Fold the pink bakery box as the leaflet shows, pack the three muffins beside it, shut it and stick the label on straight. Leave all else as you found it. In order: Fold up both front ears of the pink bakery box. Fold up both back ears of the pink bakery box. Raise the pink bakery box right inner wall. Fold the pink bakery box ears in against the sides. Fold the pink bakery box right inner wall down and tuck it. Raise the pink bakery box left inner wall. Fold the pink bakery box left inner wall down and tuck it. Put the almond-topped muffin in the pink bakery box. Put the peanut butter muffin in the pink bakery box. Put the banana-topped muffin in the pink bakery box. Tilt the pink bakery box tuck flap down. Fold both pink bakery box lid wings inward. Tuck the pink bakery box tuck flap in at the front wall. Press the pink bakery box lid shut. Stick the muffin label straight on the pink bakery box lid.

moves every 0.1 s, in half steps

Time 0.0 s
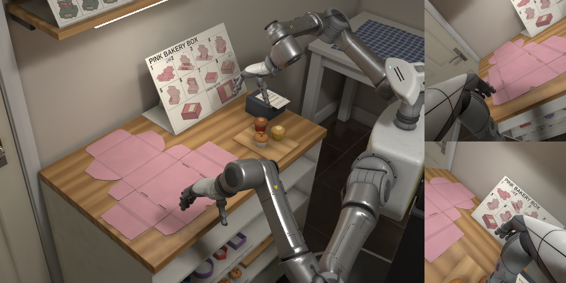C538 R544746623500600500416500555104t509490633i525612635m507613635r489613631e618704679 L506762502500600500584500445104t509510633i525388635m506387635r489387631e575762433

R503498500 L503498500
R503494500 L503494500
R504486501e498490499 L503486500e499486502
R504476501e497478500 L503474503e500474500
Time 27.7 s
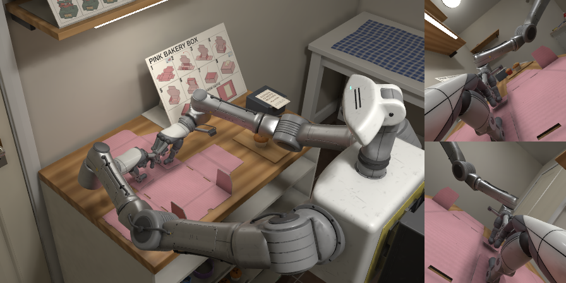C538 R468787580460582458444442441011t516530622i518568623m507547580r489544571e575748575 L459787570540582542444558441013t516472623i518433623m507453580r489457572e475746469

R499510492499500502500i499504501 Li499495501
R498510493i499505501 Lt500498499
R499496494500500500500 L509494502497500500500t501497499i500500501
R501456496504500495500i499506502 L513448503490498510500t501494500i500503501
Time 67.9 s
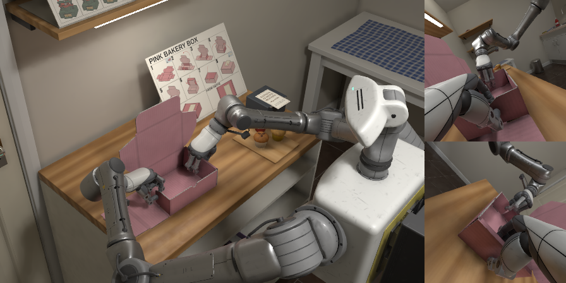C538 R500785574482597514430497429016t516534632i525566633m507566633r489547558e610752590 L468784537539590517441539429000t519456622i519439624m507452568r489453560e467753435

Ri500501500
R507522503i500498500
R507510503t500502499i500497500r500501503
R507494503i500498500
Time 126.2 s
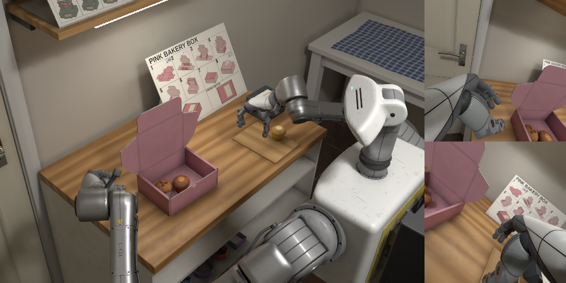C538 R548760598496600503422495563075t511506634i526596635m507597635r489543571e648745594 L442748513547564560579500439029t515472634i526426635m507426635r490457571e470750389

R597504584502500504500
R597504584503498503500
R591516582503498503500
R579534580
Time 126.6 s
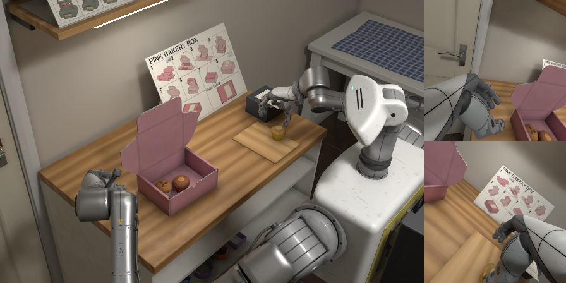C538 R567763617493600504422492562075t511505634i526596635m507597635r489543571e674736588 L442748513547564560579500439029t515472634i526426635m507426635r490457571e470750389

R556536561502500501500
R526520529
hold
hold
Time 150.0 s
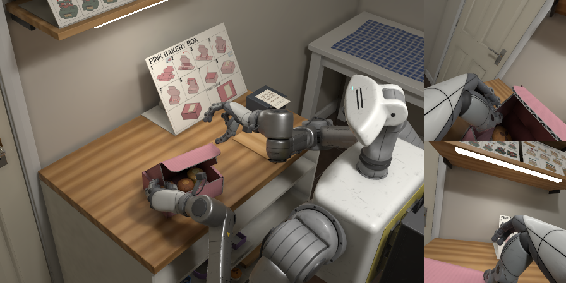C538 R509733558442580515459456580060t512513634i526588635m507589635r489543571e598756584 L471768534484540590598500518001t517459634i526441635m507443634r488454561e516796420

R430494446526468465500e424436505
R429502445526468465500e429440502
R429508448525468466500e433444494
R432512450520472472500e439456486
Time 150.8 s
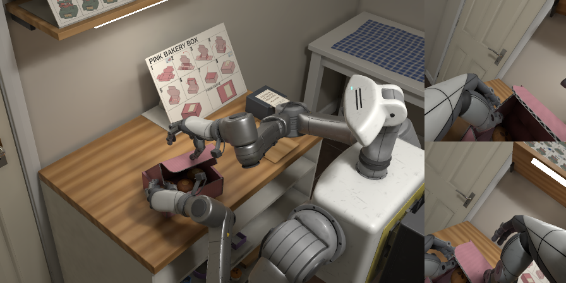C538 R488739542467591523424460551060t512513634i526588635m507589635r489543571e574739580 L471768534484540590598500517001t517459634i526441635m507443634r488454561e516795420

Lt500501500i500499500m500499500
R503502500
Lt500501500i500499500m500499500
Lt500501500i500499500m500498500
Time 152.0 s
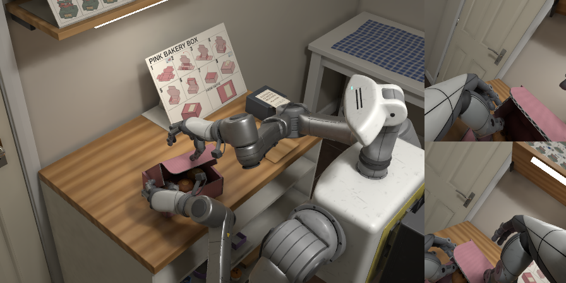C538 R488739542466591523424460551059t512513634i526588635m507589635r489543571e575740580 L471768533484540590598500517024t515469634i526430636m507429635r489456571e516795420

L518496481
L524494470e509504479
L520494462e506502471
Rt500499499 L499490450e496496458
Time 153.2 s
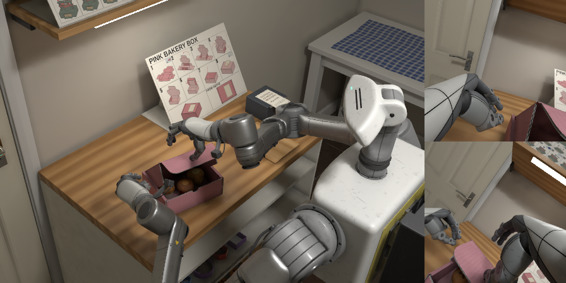C538 R488739542466591523424459551059t512513634i526588635m507589635r489543571e575740580 L455763533517557580590525463004t517461635i526441636m507440635r489457571e481769399

L459490560481552526500t501495500m500505500
L464492563481552526500t501495500m500504500
Rt500500501 L473492568483552527500t501495500
L490494569483552527500t500496499i499503499m500503499r500500499
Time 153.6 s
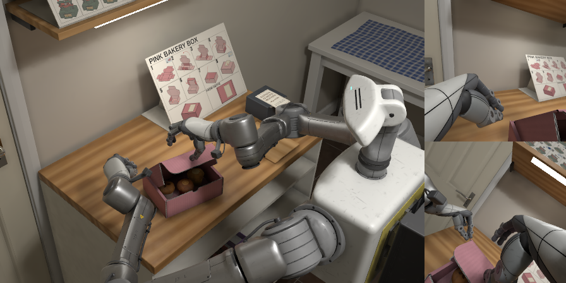C538 R488739542466591523424459551059t512513634i526588635m507589635r489543571e575740580 L449763545531570564567532433000t517457635i526445636m507444636r489457571e460740408

L505496566481550526500t501493497i499504498m500504498r500500497
L516496557484542523500t500497499i499502499m500502499
L522498546486536520500t500496499i499502499m500502499r500500497
L525500539488532518500t500496499r500499498
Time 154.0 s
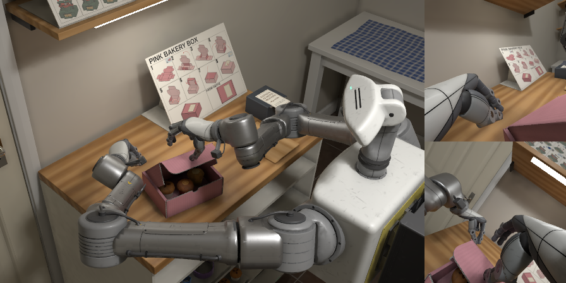C538 R488739542467591523424460551059t512514635i526588635m507589635r489543571e575740580 L452765558537583542533531411000t517456635i525445636m507446635r489457568e452706428

Rt500499499 L524498540488532521500r500499498e528348636
L532500544487536523500i500503499r500499498e547380649
L539508544483542525500e561414650
L543514545481546526500e566454641
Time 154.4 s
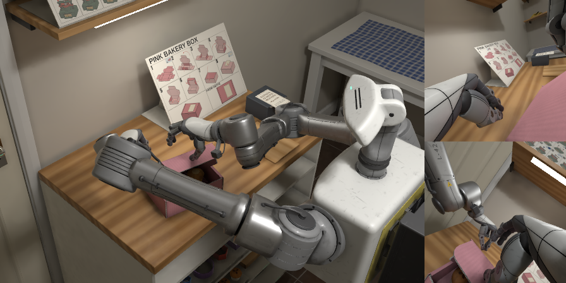C538 R488739542466591523424459551059t512513634i526588635m507589635r489543571e575740580 L458766566533590527506526404000t518455634i526445636m507446635r489455566e460680457

L549522545480550528500e561496624
L551532539480552528500e552530604
L545542527482542522500e538550577
L531544507491522511500e514550534
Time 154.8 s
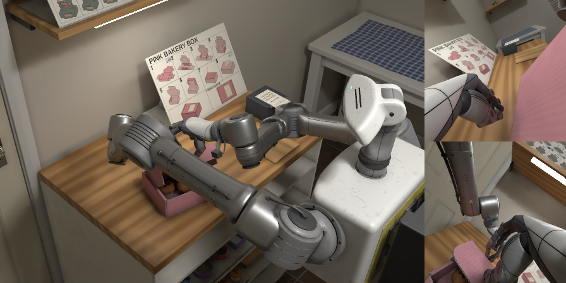C538 R488739542466591523424460551059t512513634i526588635m507589635r489543571e575740580 L468774574520598502465509407000t518455634i526445636m507446635r489455566e470683478

L516536493e495542503
Le493526497
Rt500499501 L502504494
hold
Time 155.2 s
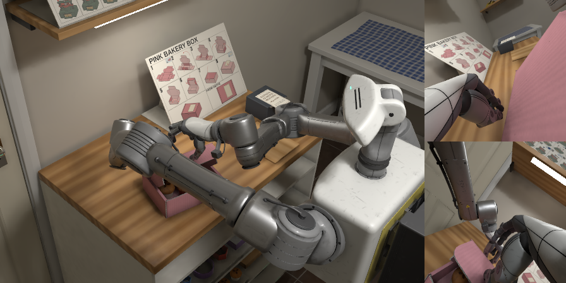C538 R488739542466591523424459551059t512513634i526588635m507589635r489543571e575740580 L469778573519598502464509407000t518455634i526445636m507446635r489455566e469687477

hold
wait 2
R503498500
hold
Rt500499499
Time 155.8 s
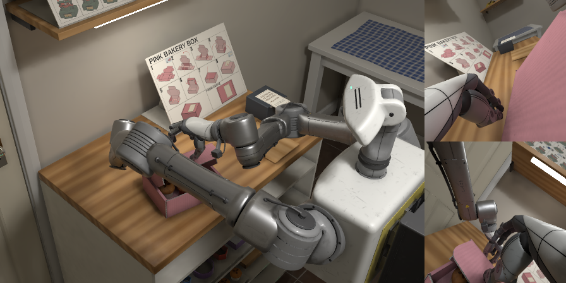C538 R488739542466591523424460551060t512513635i526588635m507589635r489543571e575740580 L469778573520598502464509407000t518455634i526445636m507446635r489455566e469687477

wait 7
Rt500500501
hold
hold
hold
hold
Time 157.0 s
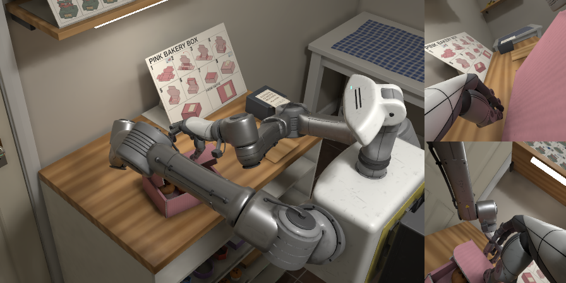C538 R488739542466591523424460551060t512513634i526588635m507589635r489543571e575740580 L469778573520598502465509407000t518455634i526445636m507446635r489455566e469687477

hold
hold
Rt500500499
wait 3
R509520492498518499500
R514542486497532495500
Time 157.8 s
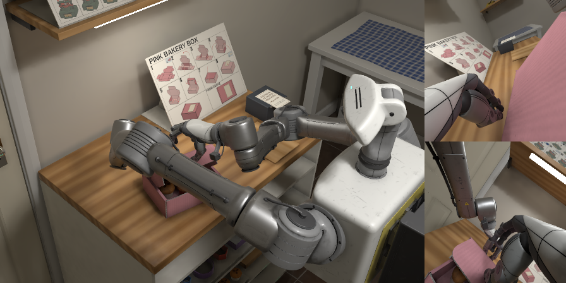C538 R489742542469592524428461558059t513514633i526588635m507589635r489543571e573741579 L469778573520598502465509407000t518455634i526445636m507446635r489455566e469687477

R509546489497524495500
R500538500e505516494
R497536507502502501500t500499501e513510506
R496534512
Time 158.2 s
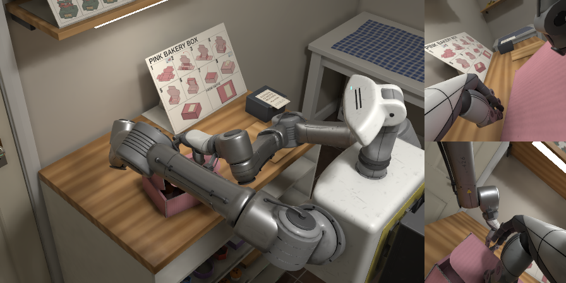C538 R489751542472592526432462563060t512512634i526588635m507589635r489543571e573745575 L469778573520598502465509407000t518455634i526445636m507446635r489455566e469687477

R494530513502500501500
R493526515502500501500
R492522516
R491520518500500500500t500503500
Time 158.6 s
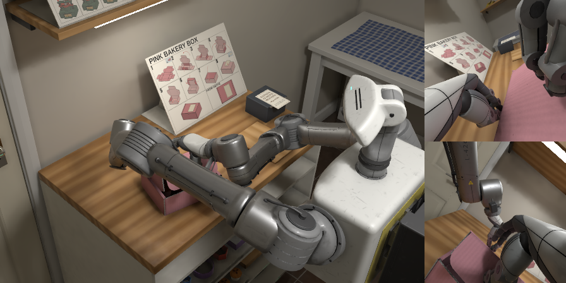C538 R487756545472592526432462563062t512510634i526588635m507589635r489543571e575748576 L469778573520598502465509407000t518455634i526445636m507446635r489455566e469687477

R494514513498500499500
Rt501505500
hold
Rt501505500
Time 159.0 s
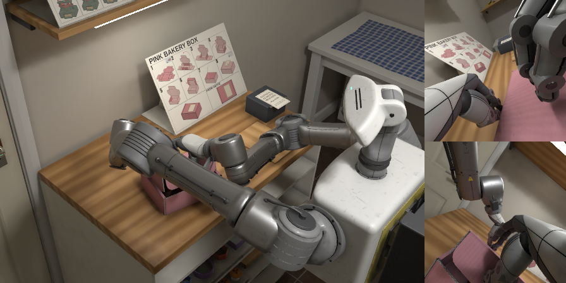C538 R486757546473593525432463564062t512511634i526588635m507589635r489543571e576748577 L469778573520598502464509407000t518455634i526445636m507446635r489455566e469687478

R502504501500500500500t501505500
R500524503492500491500t501506500
R499544504486498486500
R502542501e513512500
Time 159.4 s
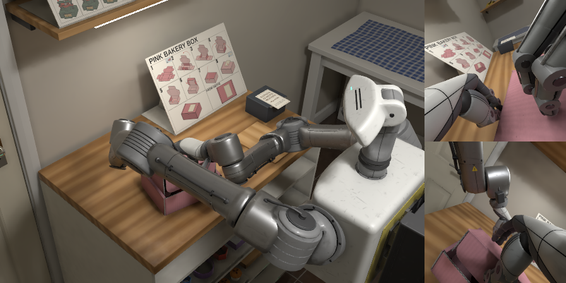C538 R486762546479596520430471565061t512512634i526588635m507589635r489543571e577750576 L469778573520598502464509407000t518455634i526445636m507446635r489455566e469687478

R507530495503500503500
R508520491510500510500
R508516491510500510500t501505500
R504510495507500508500
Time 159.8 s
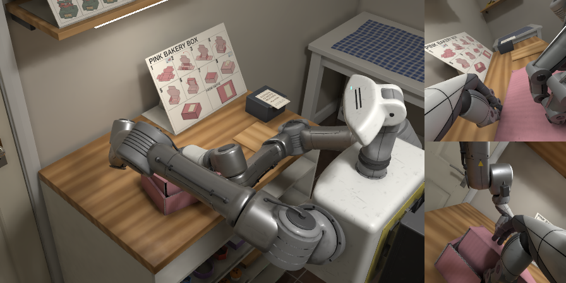C538 R488767545474594524432465564060t512513634i526590635m507589635r489543571e579753575 L468778573520598502464509407000t518455634i526445636m507446635r489455566e469687478

R503504497
Rm500499500
hold
Lt500497499
R500498500498500499500i500498501 L502498501t500499500i499500500m500498500r500500501
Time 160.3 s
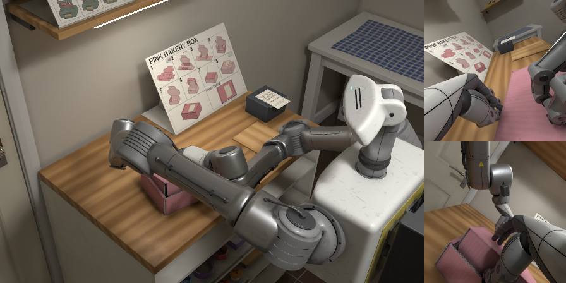C538 R488768545474593524432464564060t512513634i526590635m507589635r489543571e579753575 L468778573520598502464509407000t518455634i526445636m507446635r489455566e469687478

R500498500497498497500t500503500i500499501m500501500 L499498504t499505500i501493501m500493501r500501504
R504502495492498491500t500502500i500499500 Lt499508500i500491500m500490500r500501505
R509506489487500484500t500501500i500499500m500501500 Li500491500r500501504
R511508486482500481500t500501500i500499500m500501500 Lt499506500i499496499
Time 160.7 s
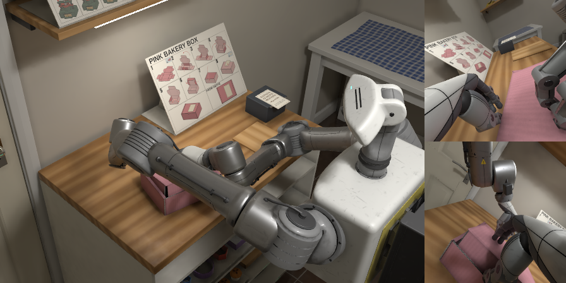C538 R489768543481597518429474566063t512513634i526592636m507593635r489543571e579753575 L468778574520598502464509407010t516462634i526436636m507436635r489457571e470688478

R510510485481500479500t500499500i499500500m499501500 Lt499504500r500500501
R507510488482500481500t499495500i499501500m499502500e491498495 Lt500501500
R506510492484500485500
R505510497487500487500i500501500
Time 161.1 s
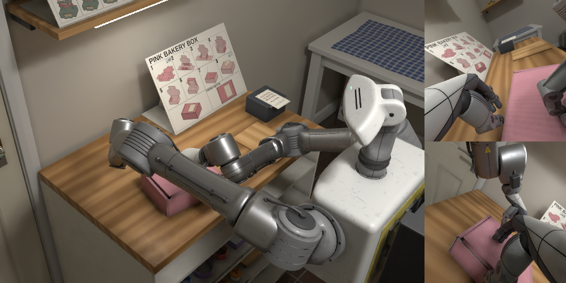C538 R490771541493600507427490568069t512510634i525594636m506596635r489543571e577754573 L468778574520598502465509407012t516464634i525436635m507436635r489457571e470688478

R504510498492500491500 L502494501e499516504
R501508498i501500499m501497500 L495478509e502514507
R501506498498500499500 L490464515500502500500t500502500i500497500m500497500e507512511
Rm501496501 L496460512502512504500t499505500i500494500m500494500e506514515
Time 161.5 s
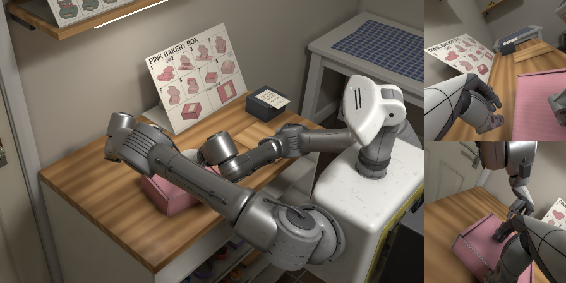C538 R490772541497600503427496568071t512508634i526594635m506596635r489543571e577754572 L467773576519598502463509408014t516465634i525434635m507434635r489457571e470688478

R503498500t500498500i500502501m501498501 L497468503503522505500t499508500i500491500m500491500e506520512
R508474499i500502501 L498472499503526505500e506526512
R517448504500500500500t500501500i500496500m500497500 L500472497503528505500e507528513
R545434527507502503500t501505500i500492500m500496500 L498470496503528505500e509530515
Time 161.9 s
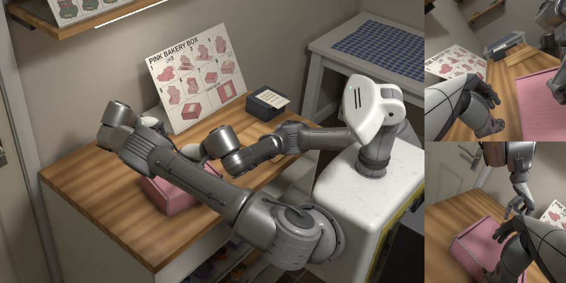C538 R493765542497600504427495568070t512508634i526593635m507594636r489543571e576752574 L465767576515599501445509417029t515472634i525427635m507426635r489457571e470691480

R576442552518504509500t501509500i500489500m500493500e549468557 L498472493503528505500e510532516
R589462575530508514500t502510500i500489500m500491500e577468570 L499474489503528505500e510526516
R589482587540510517500t502510500i500489500m500490500e592478564 L499478486503528505500
R585494592545510521500t502510500i500489500m500489500e604484556 L492484481503526505500
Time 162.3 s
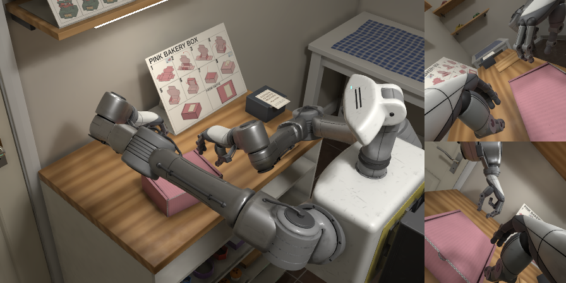C538 R509758557487596524432474568049t513518634i526581636m507585636r489543571e591746586 L464762575511599501430509429029t515472634i525426635m507426635r489457571e471694481

R584500594546512522500t502509500i500494500m500489500e612486550 L490488477502526507500
R582500595548512521500t501508500i500495500m500494500e615482542 L490490474502528507500
R582502595546512519500t500503500m500495500e617480533 L493492474503528505500e508532512
R581502597545512521500t500499500m500498500e618476526 L493494471503528505500
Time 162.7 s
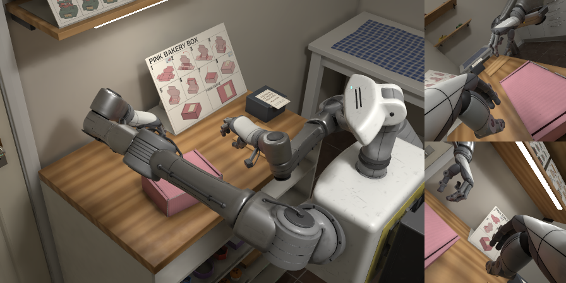C538 R528757582475577559446438558030t515527634i526573636m507574636r489543571e615743596 L461760569507600502415507448029t515472634i525426635m507426635r489457571e472695482

R580502596545510521500t500505499i499496499m500495499r500500499e617474518 L491494472502524504500
R578502597539508516500t500502500i499500500m500499500r500500501e616466512 L497494482500516503500
R581502600528508513500i500501500e615454508
R580498601515504507500r500500501e613436504
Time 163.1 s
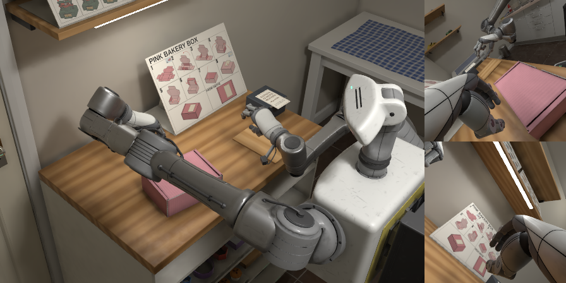C538 R544757605471557577458420543027t515529634i525572635m507572636r489543572e641735599 L460760567505600502410505456029t515472634i525426635m507426635r489457571e472697483

R577496601m500501500e609422499
R577494601e600418491
R580494598e588420484
R582500595e579426479
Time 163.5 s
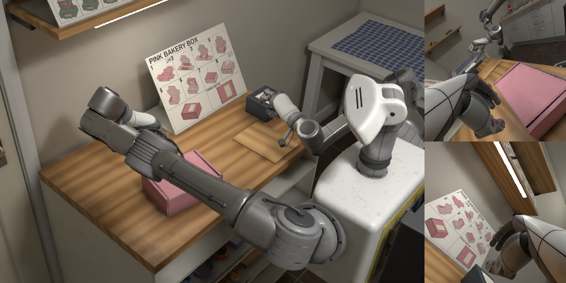C538 R559757625471556577458420542028t515529634i526573635m507573636r489543572e664718597 L460760567505600502410505456029t515472634i525426635m507426635r489457571e472697483

R587512589e566438476
R594532568e553458476
R595552551
R578570543
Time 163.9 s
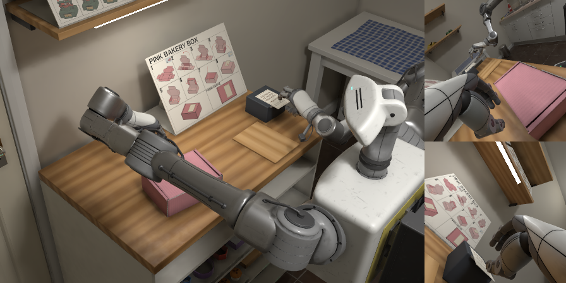C538 R581766642471556577458420542028t515529634i526573635m507573636r489543572e677707592 L460760567505600502410505456029t515472634i525426635m507426635r489457571e472697483

R554574541 L501498496
R527548524
R508514506
hold
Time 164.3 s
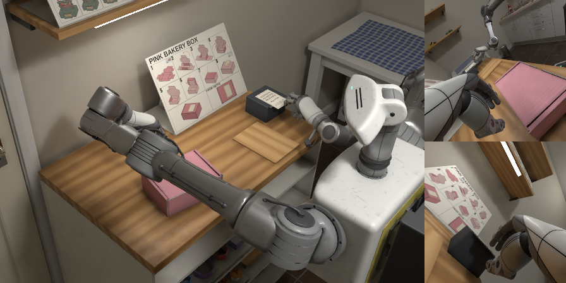C538 R586774647471556577458420542028t515529634i526573635m507573636r489543572e678710591 L460760567505600502410505456029t515472634i525426635m507426635r489457571e472698483

hold
hold
hold
L502498494
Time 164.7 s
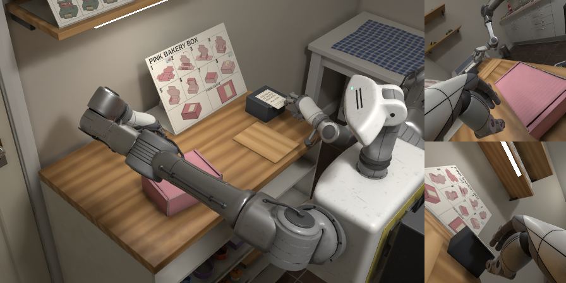C538 R586774647471556577458420542028t515529634i526573635m507573636r489543572e678710591 L460760567505600502410505456029t515472634i525426635m507426635r489457571e472697483

R498496496
L501498493
hold
L502498494
hold
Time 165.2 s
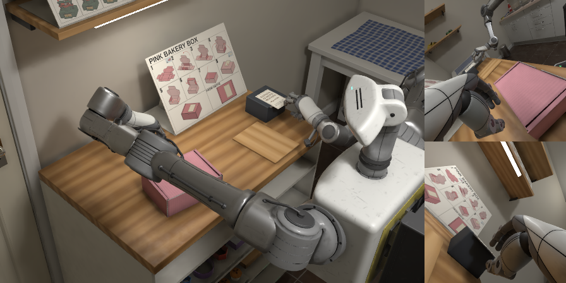C538 R586774647471556577458420542028t515529634i526573635m507573636r489543572e678710591 L460760567505600502410505456029t515472634i525426635m507426635r489457571e472697483

R491498505t500501500i500499500m500499500
R476498520t501506499i500497499m500497499r500500499
R470498527t500502500i500498500m500498500
R471500526t501504500i500496500m500495500
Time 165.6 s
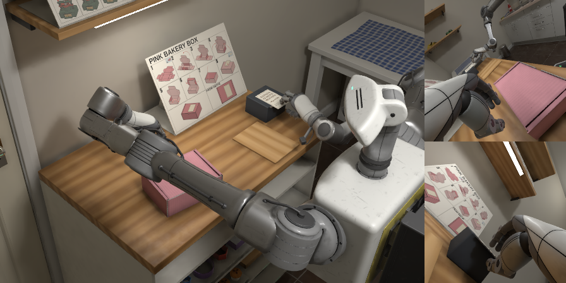C538 R582774650471556577458420542023t515532634i526571635m507571635r489543571e676713593 L460760567505600502410505456029t515472634i525426635m507426635r489457571e472697483

R482498516e478506511
R493496505t500503499i500498499m500498499e488504506
Rt501511497i499495499m499495498r500500498e496504502
Rt500499500i500500501m500499500r500500501
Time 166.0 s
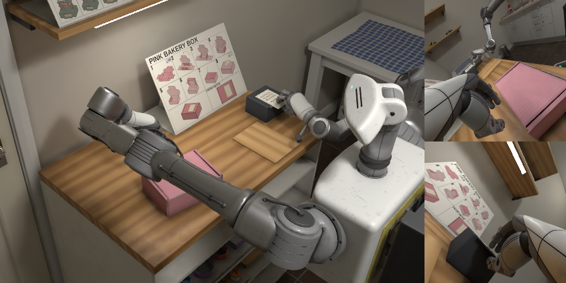C538 R579774653471556577458420542014t516537633i525567635m507567634r489543570e674713594 L460760567505600502410505456029t515472634i525426635m507426635r489457571e472697483

Rt500503500i500498500m500497500r500500499
Rt499495502i500501501m500501501r500500501
Rt500500501i500497500m500497501r500500501
Rt500502501i500496500m500496501
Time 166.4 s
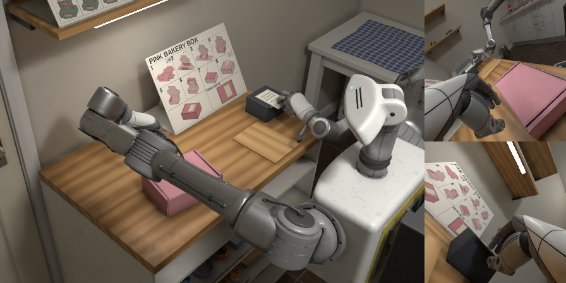C538 R579774654471556577458420542013t516536634i525566636m507565635r489543571e673713594 L460760567505600502410505456029t515472634i525426635m507426635r489457571e472697483

Rt501504500i500494500m500495500
Rt501505500i500499500m500494500
R500498497t501505500m500494500
Rm500499499
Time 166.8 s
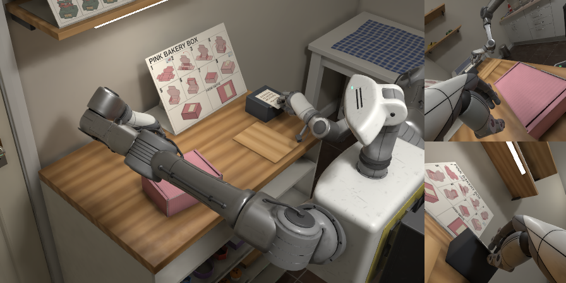C538 R579774653471556577458420542005t517540635i526564636m507560637r489543572e673713594 L460760567505600502410505456029t515472634i525426635m507426635r489457571e472697483

Rt500503499i500496499m500496498
Rt501508496i499494498m499494496r500500498
Rt501509497i499493498m499492497r500500497
Rt501510496i499493498m499491496r500500497
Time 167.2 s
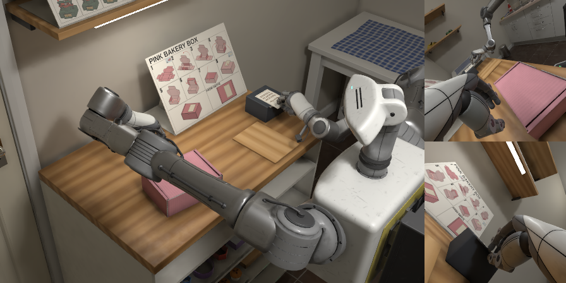C538 R579774654471556577458420542003t517542634i526562635m507560636r489543569e673713594 L460760567505600502410505456029t515472634i525426635m507426635r489457571e472697483

Rt501511496i499493498r500500497
Rt501512496i499493498m500491496r500500497
Rt501512496i498492498m500490496r500500497
R502494494t501513495i498492497m499490495r500501497
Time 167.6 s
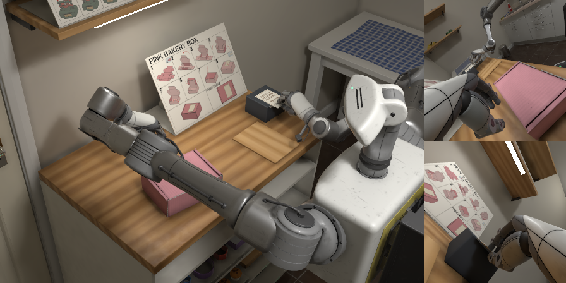C538 R579773654471556578458419542001t517544633i526561636m507560636r489543566e673713594 L460760567505600502410505456029t515472634i525426635m507426635r489457571e472697483

R505484491t501513496i498491497m499489495
R511468486t501513495i498491496m499488494r500501498
R520448475t500513495i499491497r500501498
R522426464t500514494i499491497r500501498
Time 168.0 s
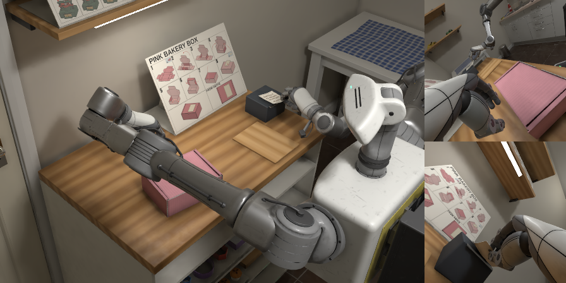C538 R582766650471556577458420542000t518546633i525559635m507556635r489545563e677708592 L460760567505600502410505456029t515472634i525426635m507426635r489457571e472697482

R515412463t500513495i499492497r500501498
R488416452t500515493i498491496r500501498
R453434434t500516493e487488507
R429454419t500516494i498492497r500501499e465520523
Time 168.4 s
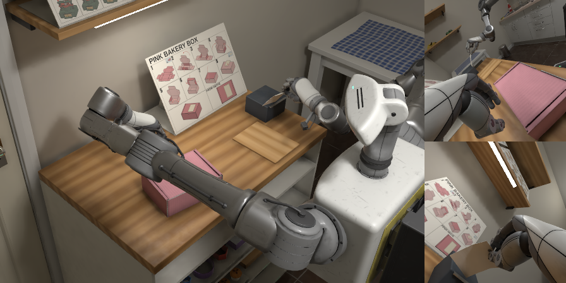C538 R577750638471557577458420543000t518546633i525558635m508556635r489546561e680699590 L460759567505600502410505456029t515472634i525426635m507426635r489457571e472697483

R421470410t500515494m498491495e449546534
R421482407t500513495i499493497m498492496e435566535
R421490407t499509497i499494498m499494497e417578536
R422496406t499509497e407586532
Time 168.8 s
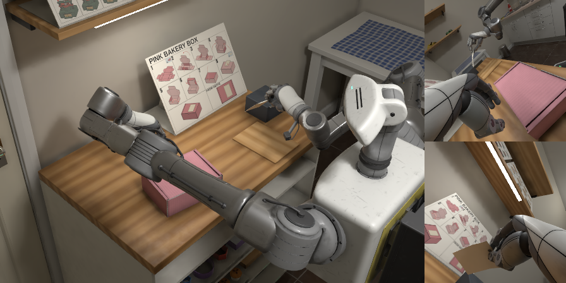C538 R560747619471557577458420543000t518546633i525559635m506556635r489547560e667711597 L460759567505600502410505456029t515472634i525426635m507426635r489457571e472697483

R421498407t499509497i499495498e392588525
R421498407t499511496i499494498e380584518
R419498406t499510496i499495498e369578509
R419498406504502501500t498510496e365596491
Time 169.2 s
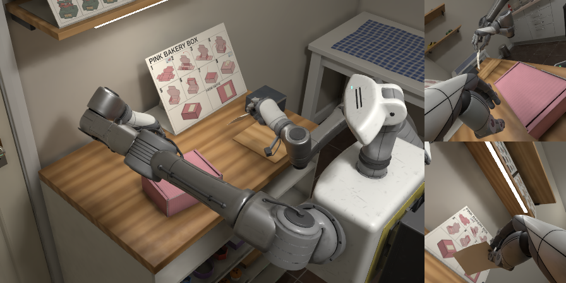C538 R545747601471557577458420543000t518545633i525559635m507556635r489547560e642729601 L460760567505600502410505456029t515472634i525426635m507426635r489457571e472697483

R418498405509504502500t498511496i499494498e365628460
R419502403512508502500t498510496e369644433
R420502404513508503500t499512495i499493497m499493496e378636409
R419502406515508504500t499515494i498492497m499492496e389622392
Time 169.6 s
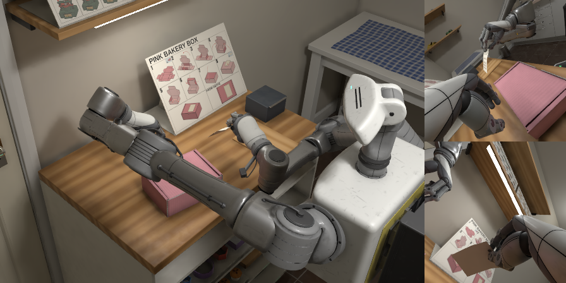C538 R527747581474550582461417539000t518545633i526558635m507556635r489547560e613758587 L460760567505600502410505456029t515472634i525426635m507426635r489457571e472696483

R418506408516508503500t499516493i498492496m499491495e401608381
R415512411516508503500t499516494e414594371
R413518417515506504500t499516494e429580362
R409524421515506504500t498515494e432552375
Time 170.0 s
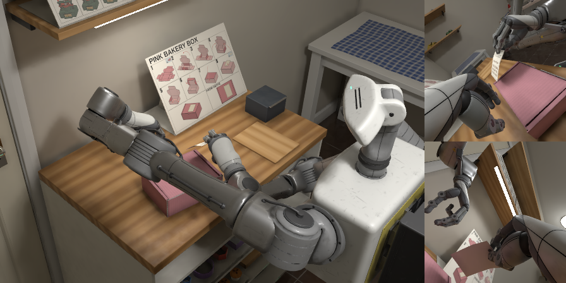C538 R509749562480541589465412533000t518546633i525558634m506556635r489547560e593778559 L460760566505600502410505456029t515472634i525426635m507426635r489457571e472697483

R408530426515506504500t498515494i498491497
R429524442512504502500t498515494
R466512472t498515494
R494504498502498501500t498515493
